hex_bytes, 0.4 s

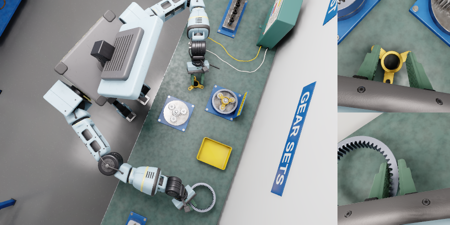R 109 1186 -278, 47 68 -56, -74 -4 -67, 16. L 148 1178 381, 6 81 -59, -99 -1 -11, 42. Base. Camera 2103, -1 98 17, 100 1 0

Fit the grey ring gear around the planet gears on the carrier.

7175904C5AB780A590FFF8008008008008008009D3800800800
